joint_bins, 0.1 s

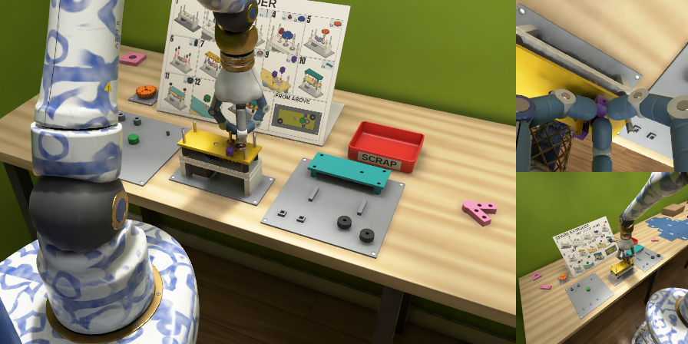R joints -7 23 -18 113 10 45 80, 473 -56 103, 1 0 -100, -12 -99 0, 10, tips 0 -14 132, 12 6 132, -11 6 132. Torso joints 503. Base. Camera -343 -363 694, 75 25 -62, 31 -95 -1

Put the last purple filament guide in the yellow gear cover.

128 128 128 129 128 127 128 0 128 128 128 128 128 128 128 128 128 128 128 128 128
